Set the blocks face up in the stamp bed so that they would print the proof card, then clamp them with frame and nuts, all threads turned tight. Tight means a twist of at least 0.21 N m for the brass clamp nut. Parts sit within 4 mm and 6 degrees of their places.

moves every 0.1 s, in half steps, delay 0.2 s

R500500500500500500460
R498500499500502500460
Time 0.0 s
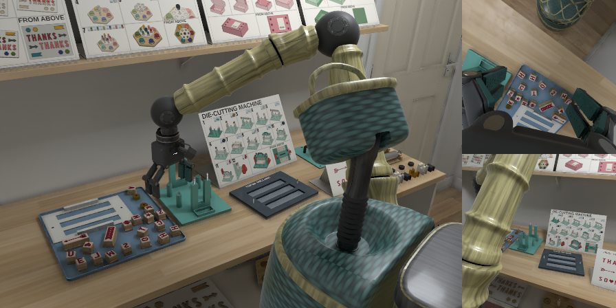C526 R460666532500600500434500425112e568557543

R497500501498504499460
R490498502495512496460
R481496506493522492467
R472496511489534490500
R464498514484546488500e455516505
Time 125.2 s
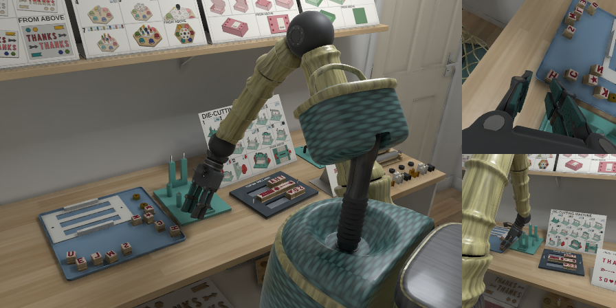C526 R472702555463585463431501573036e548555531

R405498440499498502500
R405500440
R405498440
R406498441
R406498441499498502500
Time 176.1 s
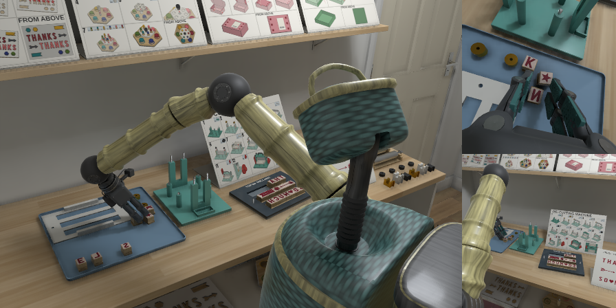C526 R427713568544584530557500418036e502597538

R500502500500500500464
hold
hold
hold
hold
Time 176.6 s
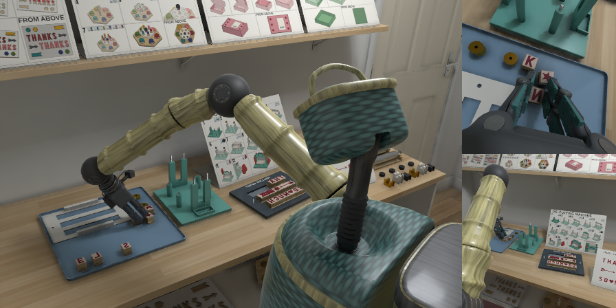C526 R427714569544585530556500417025e501598539

hold
R499494497
R499492497
R495492497
R491496496
R489500495
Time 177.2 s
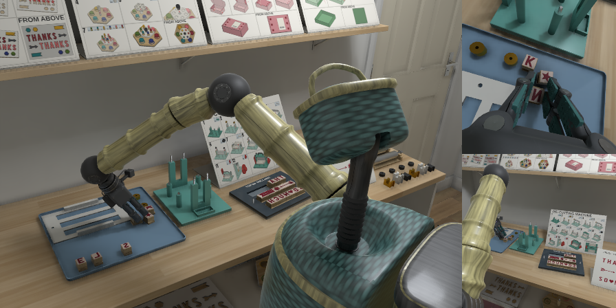C526 R427713568544585530556500417024e501598538

R489504495
R493504497
R496504498
hold
R501502498
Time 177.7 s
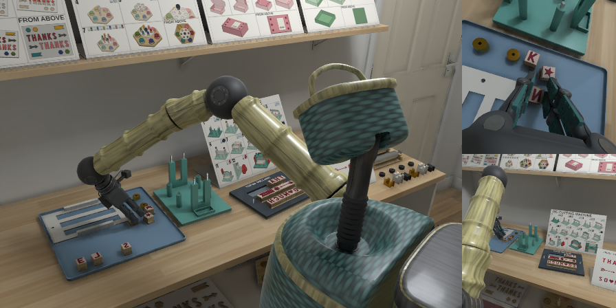C526 R424713567544585530556500417024e500599537

hold
hold
hold
R500500500500500500510
hold
hold
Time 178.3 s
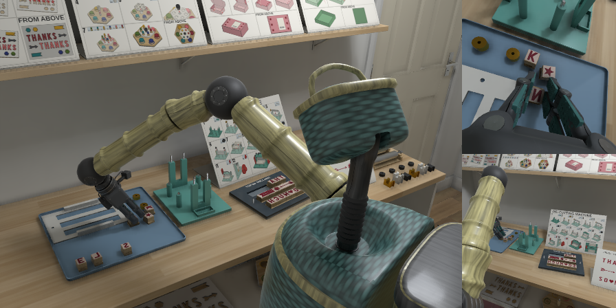C526 R424714567544585530556500417024e499599537

hold
R500494500
R500484500
R500468500500498500500e511486501
R501450498500496500500e518476500
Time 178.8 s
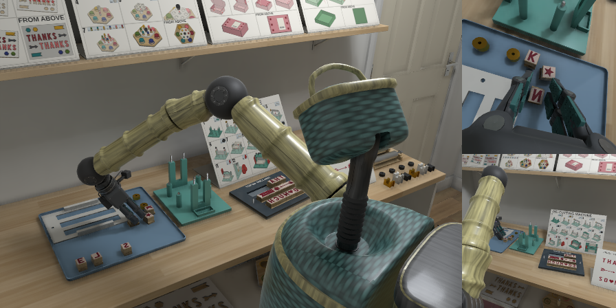C526 R424713567544585530556500417035e500599537

R500448500500488500500e520470496
R499462502500476500500e518470495
R499482502500464500500e520472496
R499494502500452500500e521470497
R497498501500446500500
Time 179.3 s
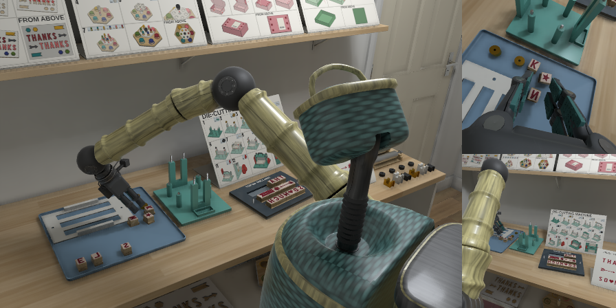C526 R424702567539585535567500426035e504593537

R497498501500444500500e532470507
R497500501500442500500
R497500501500440500500e540474517
R496498500500440500500
R496500498499442502500
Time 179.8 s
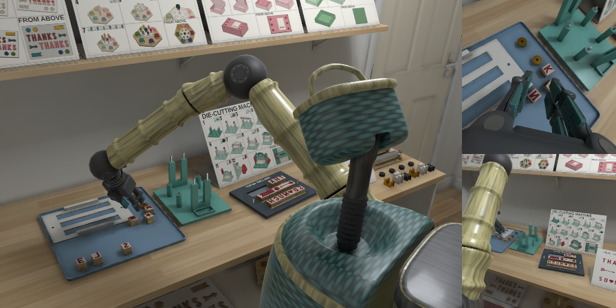C526 R423702568516585551595500470035e511585537

R496500498499442502500e547482527
R498498499500442500500
R496500498500444500500
R497502496499444502500e551496538
R497504496497452501500
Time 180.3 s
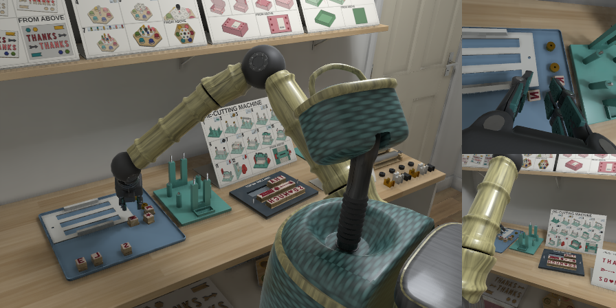C526 R422702568487585552597500525035e523579543

R499508497497466501500
R499512497500478500500
R498514499
R500510500500496500500
R500506500
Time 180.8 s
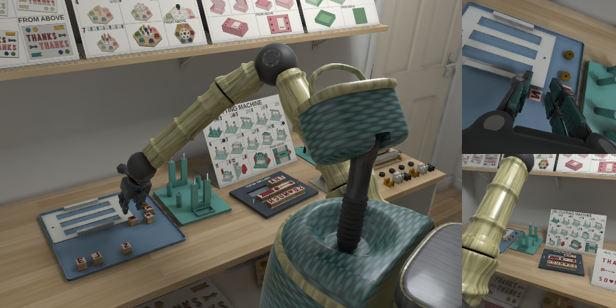C526 R422704567470585544583500556035e532579551

hold
hold
hold
hold
R502508501e501508507
R504518502500502500500
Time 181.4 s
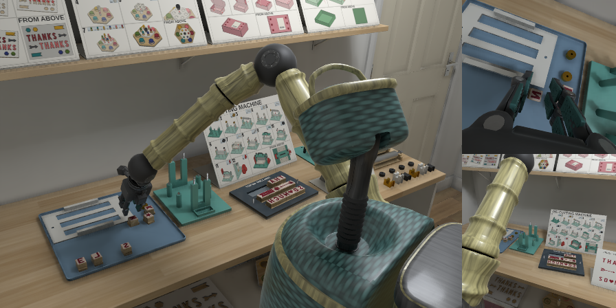C526 R422705567470585544582500557035e532580551

R504528502
R502530501
R501526498
R500518500
R500510500
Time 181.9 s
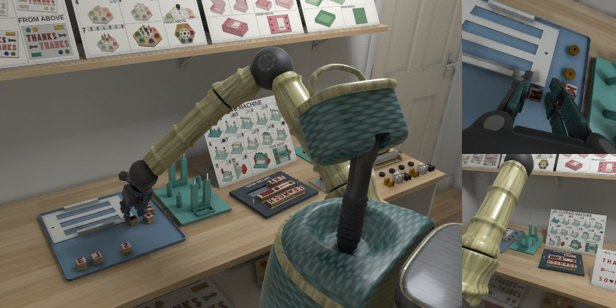C526 R422711568470585544583500556035e530583552

hold
hold
R500500500500500500465
R500500500
hold
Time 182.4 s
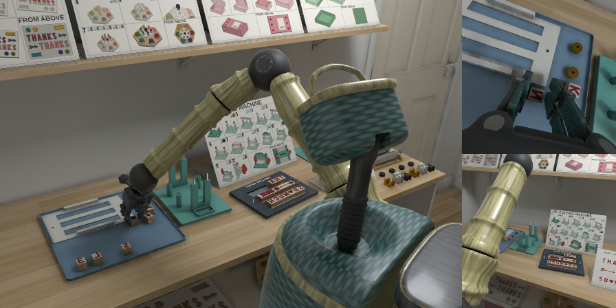C526 R422713568470585544583500556035e528584552

hold
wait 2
R500492500
R500484500e511496505
R501470498
R501458498
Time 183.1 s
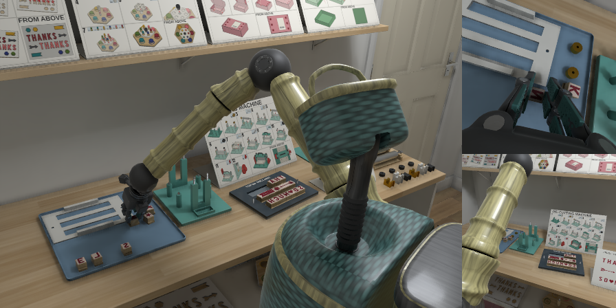C526 R422713568470585544583500556026e528583552

R505452498
R514456498500504500500
R535472497500510500500e530476497
R560488496500516500500e533476496
R584496496500524500500e539468492
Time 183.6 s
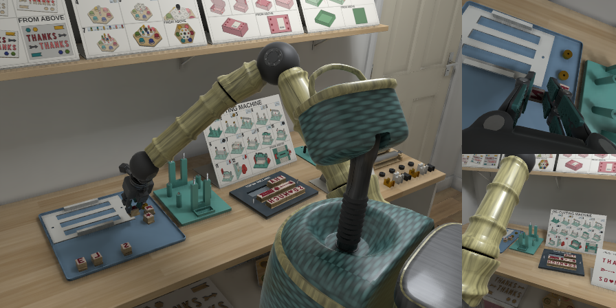C526 R424702568471585544583500555026e534578551

R602498496500530500500e543466490
R611498501501532498500e546466491
R613500506499532497500e550470493
R607500512499532497500e548474497
R606500516499534497500e547478499
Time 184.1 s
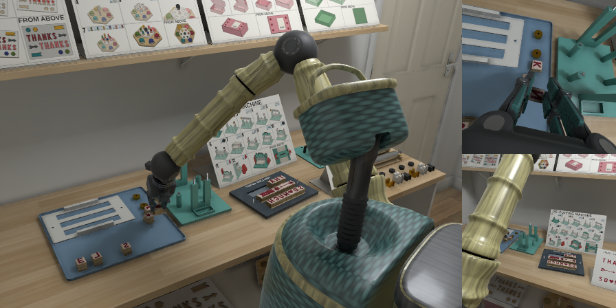C526 R447701567480584550594501535026e546570549

R603500521501534498500e548482501
R602500528501534498500e550486502
R600500533501534498500e551488505
R595500537501534498500e550492507
R593502541499532497500e549494508
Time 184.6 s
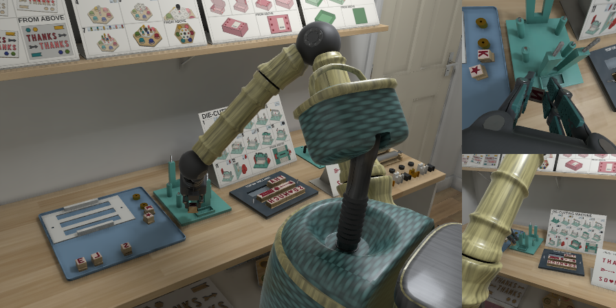C526 R476701572496585553600501506026e560564549

R591500546499532497500e550496511
R588500552501534498500e549500513
R584500556501534498500e548504512
R581500562501532498500e549506513
R580498568501534498500e548508515
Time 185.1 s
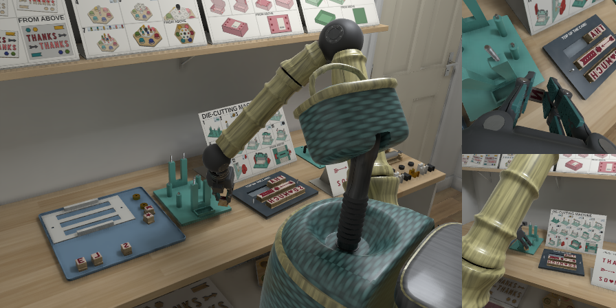C526 R501701584512585551597501475026e575563552

R578500573500534500500e543510517
R573500578501532498500e540512517
R570498581501532498500e535516519
R568498584501532498500e532518520
R563500586503530499500e525522521
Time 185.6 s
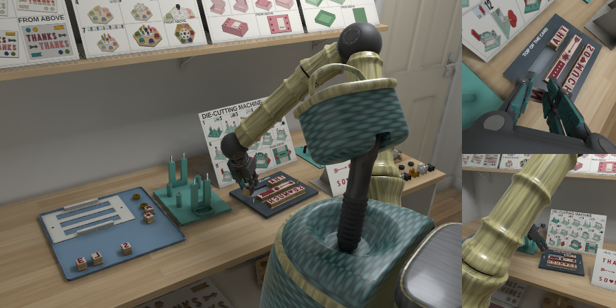C526 R523701602527585545585500447026e589566557

R556502585503528499500e518524522
R542506569501522498500e510522520
R529508550501516498500e502518519
R516510528503510499500e497512512
R505510512e495506506
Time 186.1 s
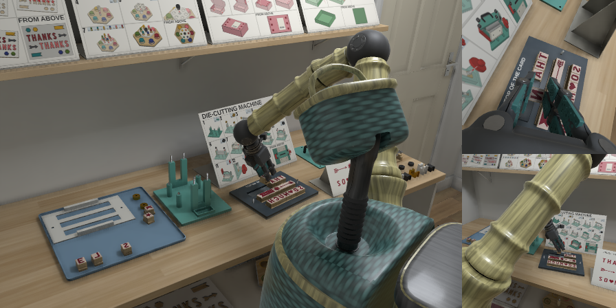C526 R539702624539585535568500427026e596572563

Re496502503
R500500500
hold
hold
R498500499
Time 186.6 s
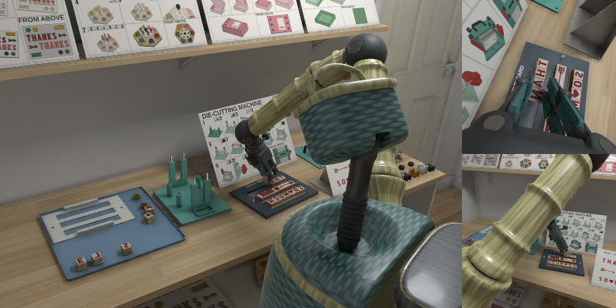C526 R541704628541585535565500424026e595574565

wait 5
R498498499
hold
hold
hold
R499506497505500504500
R499512497509500509500
R500518496514500511500
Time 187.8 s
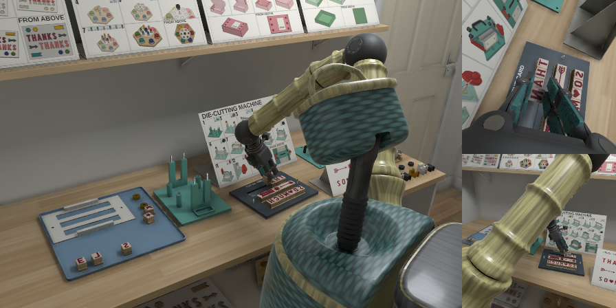C526 R541704628541585535565500424026e595574565

R501522494514500513500
R503522495511498510500
R504520497506500505500
R504512497
R506506496498500499500
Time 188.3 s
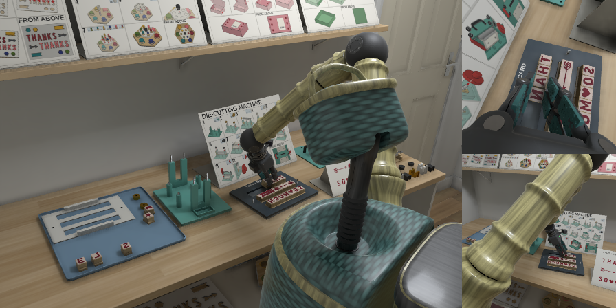C526 R541709627533584544564514425026e596573564

R503504499492500494500
R498506504486500489500e488518516
R495508506483500485500
R496508505488500488500
R496502503494500495500
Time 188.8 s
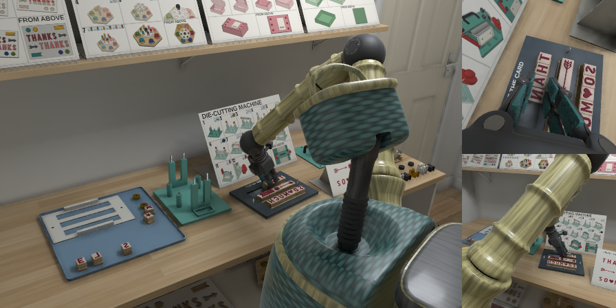C526 R542711628536585540564508424026e594575566

R498500499498500499500
hold
hold
R500500500500500500510
hold
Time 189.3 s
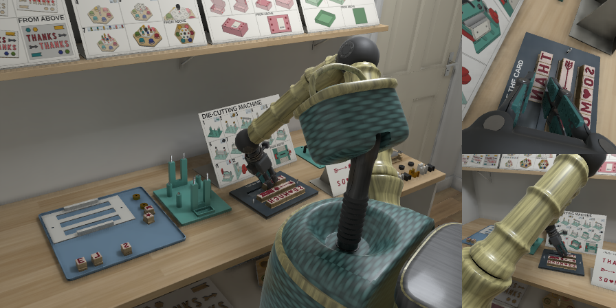C526 R541713628540585534565500424026e591577568

hold
hold
hold
hold
R498490499
R498478499
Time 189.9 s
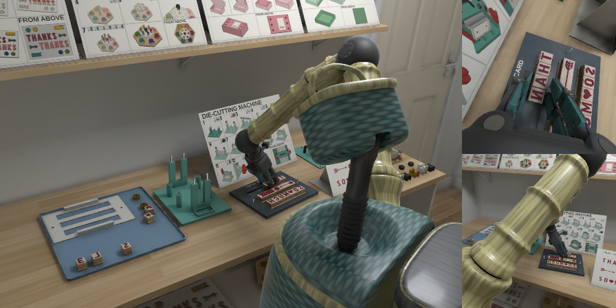C526 R541713629540585534565500424036e591577568

R495456497500496500500e517482484
R486438497500492500500e522476477
R462428497500482500500e512474475
R436428495501470498500e501474476
R410442489501458498500e487480480
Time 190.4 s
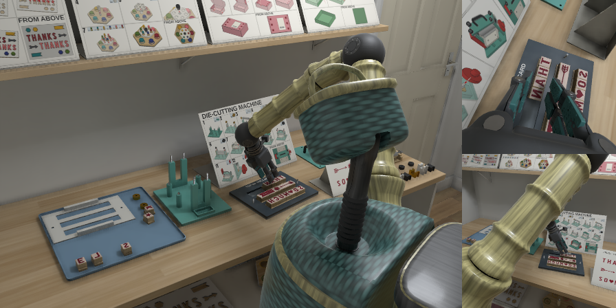C526 R540704628539585536567501426036e595573565

R393460486500448500500e478488489
R383478481500442500500e473496496
R381492475500442500500e471504504
R381500471499440502500e472508507
R381502466499438502500e473510509
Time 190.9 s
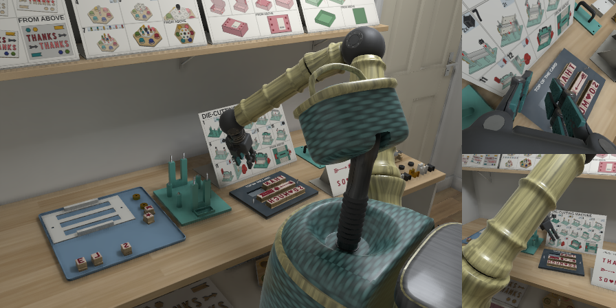C526 R515690625522585548591500459036e591569560

R383502461499438502500e475512510
R388500457501440503500e477514511
R389500450501442503500e477514511
R392502448499446502500e472516513
R394500444499454502500e459514507
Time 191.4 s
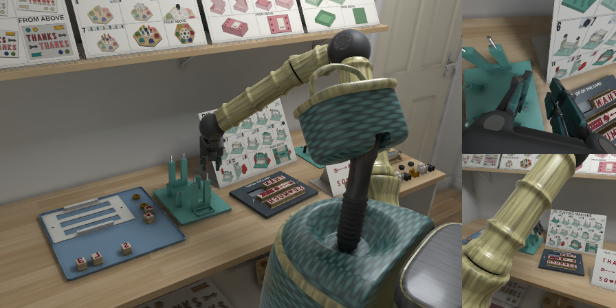C526 R483690616493585553599499514036e582571562

R395502438499466502500e445508500
R401502434499482502500e430504488
R403502430499492502500e417500479
R409508431499496502500e415502474
R417514433e416504472
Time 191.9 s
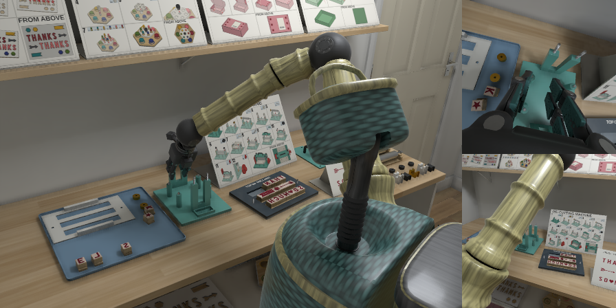C526 R454690600475585547588500548036e568574562

R436532444e426512479
R455546460e437518487
R476554477e453522497
R491550491e468520502
R499532497e483514503
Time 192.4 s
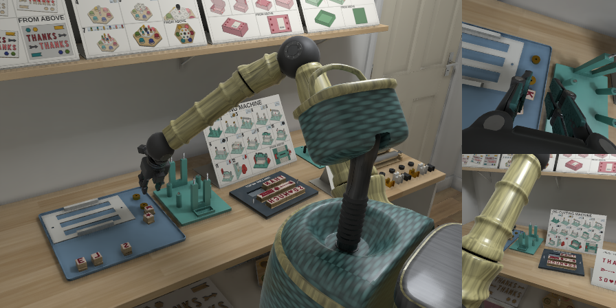C526 R435697585474585546587500549036e546576556

R501518498e492508503
Re496504503
hold
hold
hold
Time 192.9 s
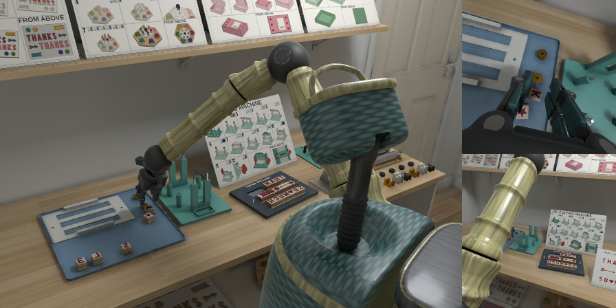C526 R433705583474585546587500549036e541579556

hold
R502510501
R502520501
R502528501500502500500
R500530500
R500526500
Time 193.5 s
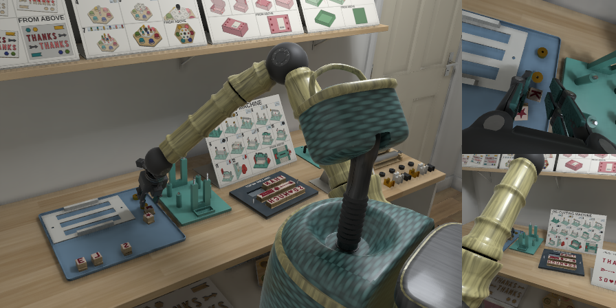C526 R433708584473585546587501549036e540580557

R500518500
R501508498
R501502498
hold
R500500500500500500464
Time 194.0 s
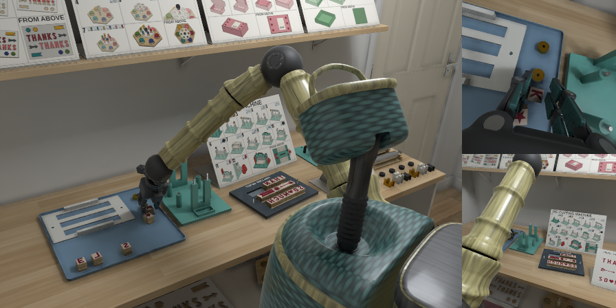C526 R434713584474585546587500549036e537582557

hold
hold
hold
R498500499
Re502504505
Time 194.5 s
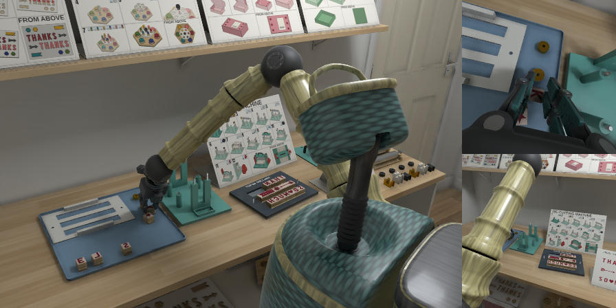C526 R434713584474585546587500549026e537582557

hold
hold
R500490500
R500478500
R501456498
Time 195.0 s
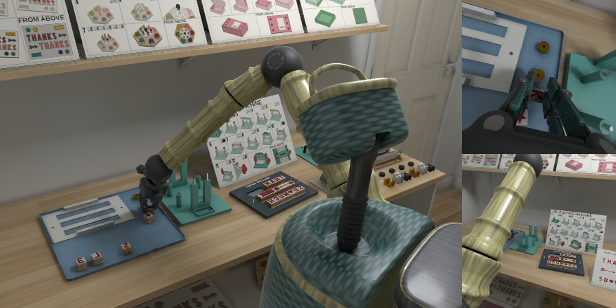C526 R434713584474585546587500549026e537583558

R501438498e530474493
R504428502e539474497
R511430510e543474499
R526438524e554476504
R544448537e565482512
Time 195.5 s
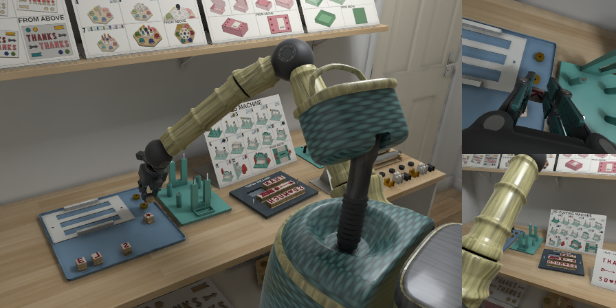C526 R434699584474585546587501549026e544577556

R564470551e576492522
R579488563e582498529
R588498565500502500500e583500527
R593500561501508498500e579500521
R595500555501520498500e568496511
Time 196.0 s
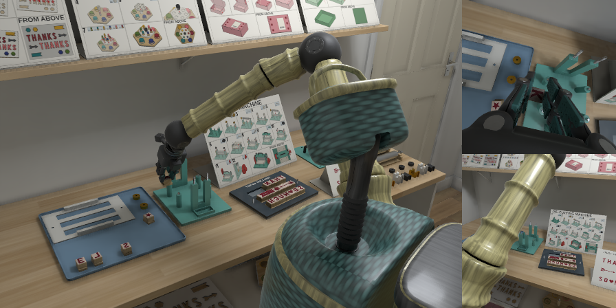C526 R450690597474585546587501549026e563573560

R598500554501532498500e554490499
R600498551501546498500e536486491
R602498545501556498500e524484487
R603500539501560498500e516482486
R605498536501560498500e513484486
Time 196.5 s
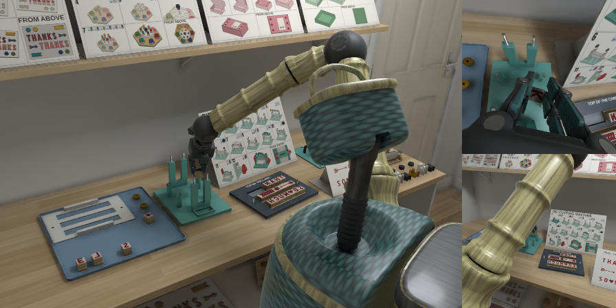C526 R478690612487585552597501522026e580572563

R607498532501562498500e515486487
R609498528501562498500e519490489
R611500523499562497500e520492492
R613500519499562497500e521492493
R611502514501560498500e522494495
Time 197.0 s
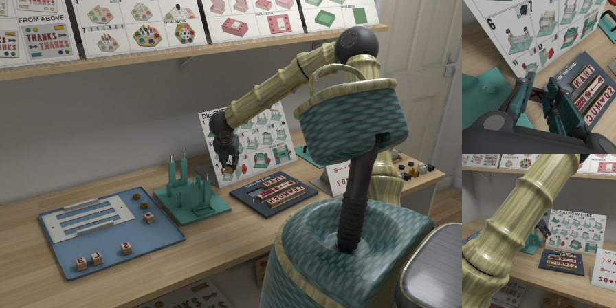C526 R507690621516585550595501467026e587569560

R600510509501554498500e521498499
R580526505501544498500e508506506
R557544501501532498500e495514515
R531552500499518497500e484518519
R513548500501508498500e480520519
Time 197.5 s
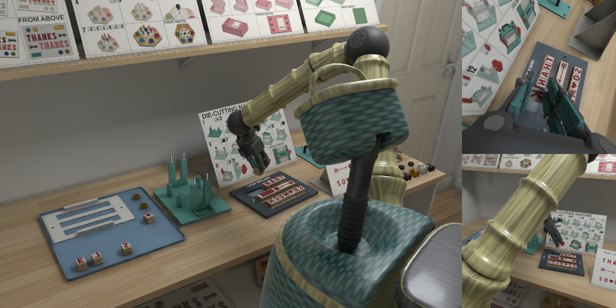C526 R533694624538585537569501427026e594568560

R503532499
R499516497
R499506497
hold
hold
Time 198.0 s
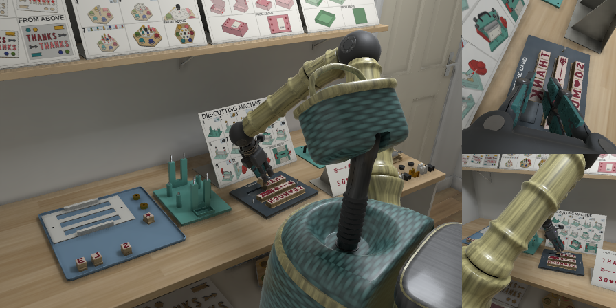C526 R536704624541585535564500423026e590572563

hold
hold
R498504499505500504500
R499512497509500509500
R502520496513500511500
R503522495514500511500
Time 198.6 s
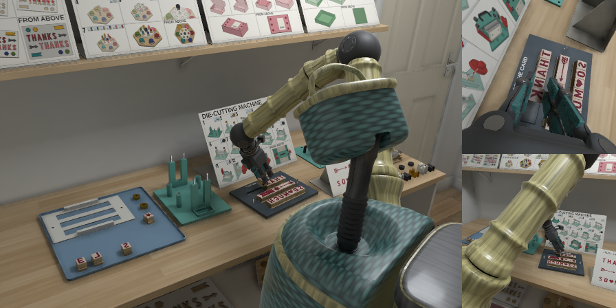C526 R536705624539585536564504423026e590572563

R503522495511500510500
R502518496508498506500
R505512498
R507506499498500499500e508506506
R502504501490502493500e503514512
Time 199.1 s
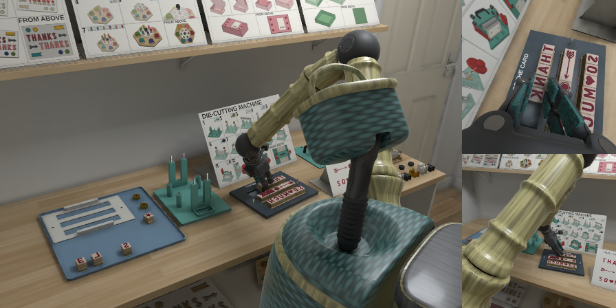C526 R537711623532583545564516425026e589571563

R497506505484500488500
R495510506485500486500
R496506505489500490500
R497504501494500495500
hold
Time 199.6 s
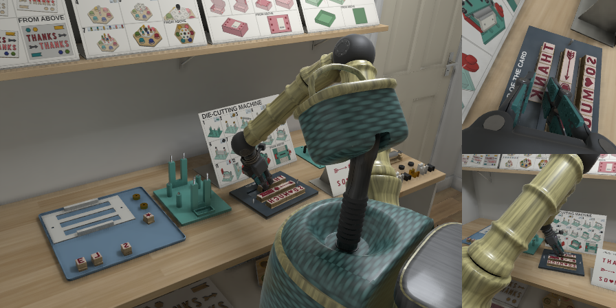C526 R537712624539585536564502424026e588575566

hold
R500500500
hold
hold
hold
hold
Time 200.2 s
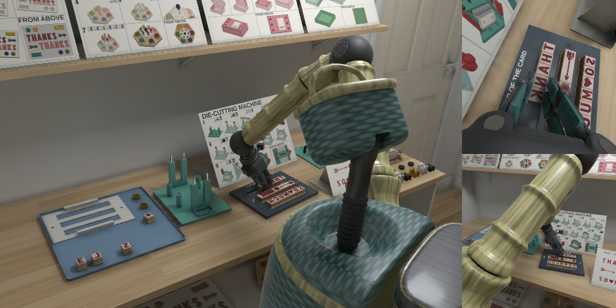C526 R537712625540585534565500424026e587576567

hold
hold
hold
R500500500500500500510
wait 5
R498490499
R499480497
R496460494
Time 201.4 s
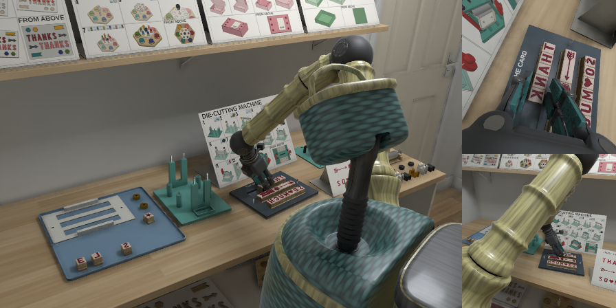C526 R537713625540585534565500424036e587576567

R493446488e517476479
R481456471e503478479
R467476453500502500500e480482481
R450492433e459484480
R439498419500504500500e445486480
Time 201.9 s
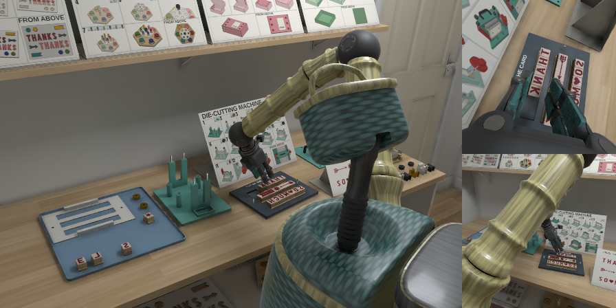C526 R535703622540585535565501424036e589571562

R434498412e437486478
R430498415500504500500e435488477
R427500413498504499500e433492478
R425502417498504499500e433496478
R424500419e432498476
